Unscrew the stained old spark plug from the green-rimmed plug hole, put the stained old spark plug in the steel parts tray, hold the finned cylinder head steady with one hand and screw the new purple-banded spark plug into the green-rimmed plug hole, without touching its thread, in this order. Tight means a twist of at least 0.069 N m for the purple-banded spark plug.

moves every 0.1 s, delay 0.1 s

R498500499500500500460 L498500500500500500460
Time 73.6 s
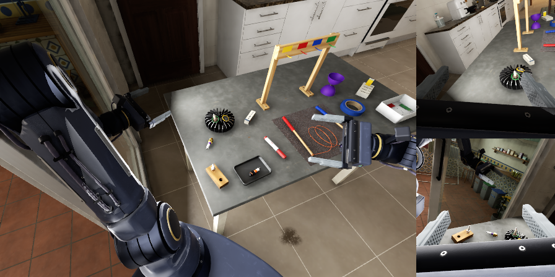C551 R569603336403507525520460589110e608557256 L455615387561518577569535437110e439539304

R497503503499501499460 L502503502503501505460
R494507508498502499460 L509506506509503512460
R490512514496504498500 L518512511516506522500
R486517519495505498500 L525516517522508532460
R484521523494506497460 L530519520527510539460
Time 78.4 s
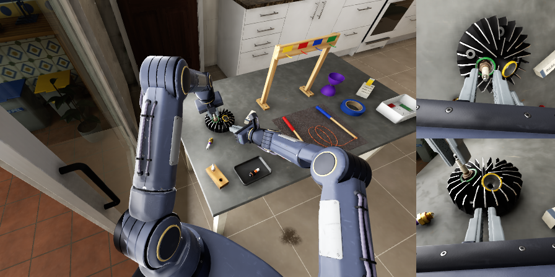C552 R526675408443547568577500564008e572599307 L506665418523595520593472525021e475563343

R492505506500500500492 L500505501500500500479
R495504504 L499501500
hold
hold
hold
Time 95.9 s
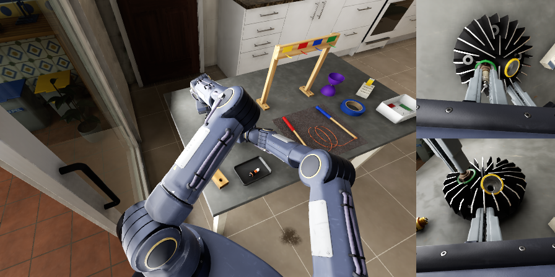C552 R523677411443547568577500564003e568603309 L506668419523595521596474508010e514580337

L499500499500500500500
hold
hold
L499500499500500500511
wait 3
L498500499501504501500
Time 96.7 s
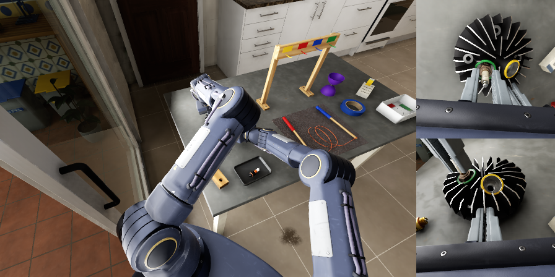C552 R523677411443547568577500564003e568603309 L507668419523595521596474511021e514581337

L498500499506524505500e499504503
L498500500511545509500
L498500500514558512500e494499504
L499499500515560513500
L499500499515560513500e495498503
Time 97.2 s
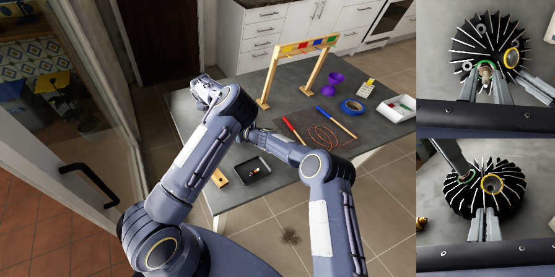C552 R523677411443547568577500564003e568603309 L506667419523595520585490448021e512578338

L498500499515560512500
L498501499515560512500
L499500499515559512500e493498504
L499500499514558513500
L499500499514560513500
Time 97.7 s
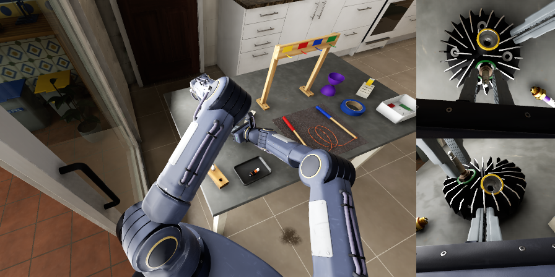C552 R523677411443547568577500564003e568603309 L507667419524595521505520402021e508575338

L498499500515559512500e491497504
L498500500515560512500
L499500499515560513500
L499500499515559513500
L499500499515559513500e490498504
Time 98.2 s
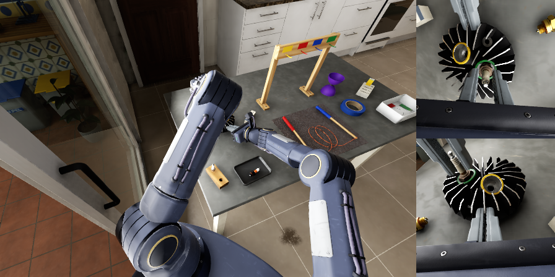C552 R523677411443547568577500564003e568603309 L507668419523595520415530457021e502571339

L498500499515560513500
L499500499514560513500
L498500500515560513500e488500506
L499500500514559512500
L498500499514560512500
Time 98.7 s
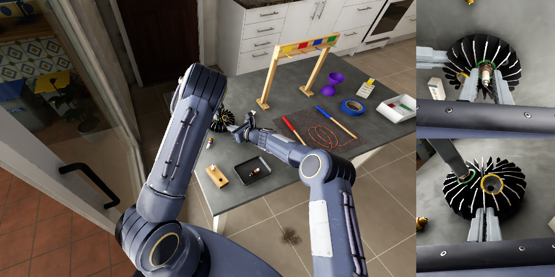C552 R523677411443547568577500564003e568603309 L507667419523595521428502569021e493567341

L498499499515559512500e488500505
L499500499516560513500
L499500499515559513500
L498501499514560513500
L498500500515560512500
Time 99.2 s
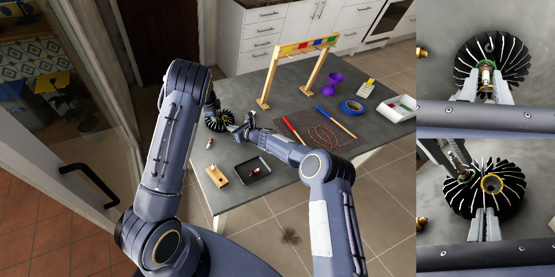C552 R523677411443547568577500564003e568603309 L507667418523595520527474593021e484565343

L499500499514556511479e488504506
L499500499509535507500
L499500499504515503500
hold
hold
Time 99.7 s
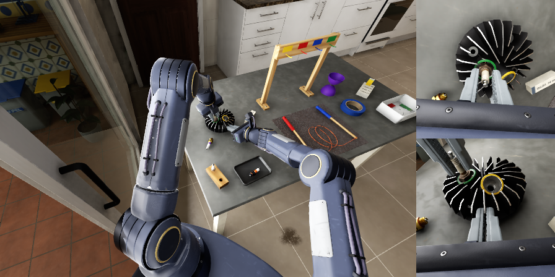C552 R523677411443547568577500564003e568603309 L507667418524595520580469552012e479565344

hold
L499500500499495499500
L499500500494476495500
L498500500489455490500
L498500499486443488500
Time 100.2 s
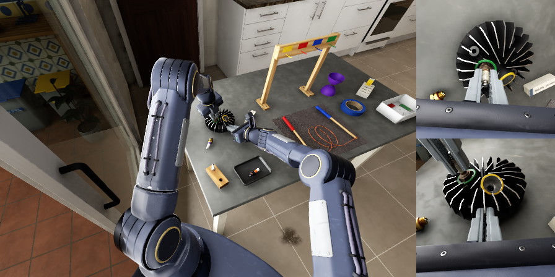C552 R523677412443547568577500564003e568603309 L507667419524595520571469563010e480565343

L498500499485440487500e524507498
L498500499485441488500
L498500499485440488500
L498500499485441487500
L498500499485441487500e522510499
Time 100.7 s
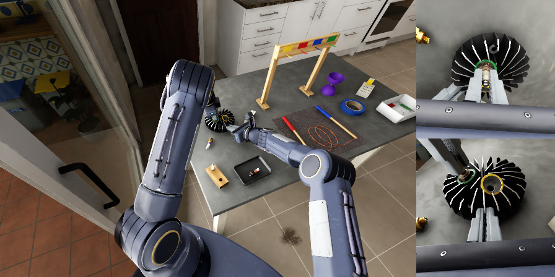C552 R523677411443547568577500564003e568603309 L507667419523595521462489592010e491566341

L498500499485442488500
L498500499485441488500
L498500499485441487500
L499500499485442487500e519513499
L499500499485441487500
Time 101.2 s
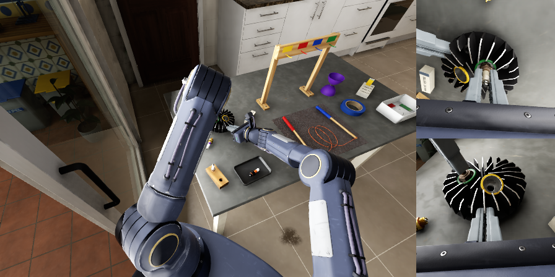C552 R523677411443547568577500564003e568603309 L506667419523595521403521511010e499569340

L499500499484440487500
L499500499484440487500
L499500499485441487500e516514500
L499500499485440487500
L499500499485441487500
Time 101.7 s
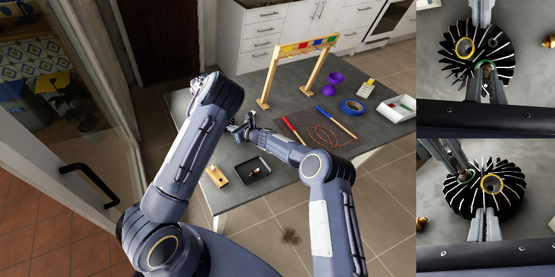C552 R523677411443547568577500564003e568603309 L506667419523595520444530423010e505572339

L499500499486441487500e512514501
L499500499486441487500
L499500499485440487500
L499500500485442487500e510514501
L499500500485441487500
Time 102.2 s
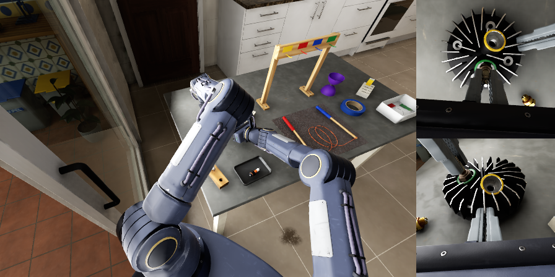C552 R523677411443547568577500564003e568603309 L506667418523595521547508412010e510576338

L499500500485440487500
L499500500485442488500e508513501
L499500500486445488500
L499500500491464492500
L498500500497485497500
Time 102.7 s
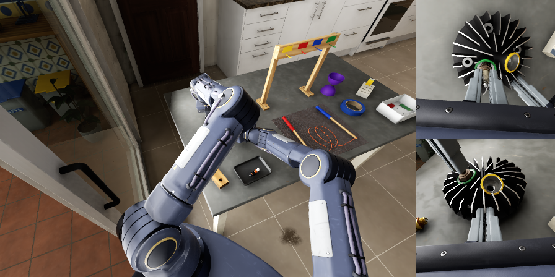C552 R523677412443547568577500564003e568603309 L506667418523595520597475506010e514581337

hold
L498500500500500500500
hold
hold
L499500500500500500511
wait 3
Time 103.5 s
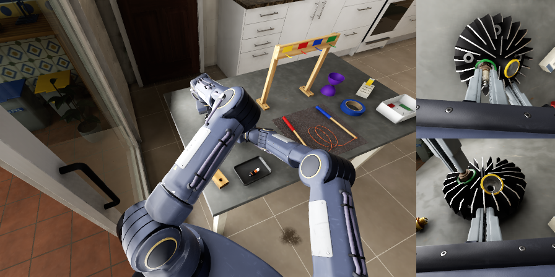C552 R523677412443547568577500564003e568603309 L506667418523595520596474511010e514581337

hold
L498500499
L498500499501504501500
L498500499506523504500e500503501
L499500499511543509500
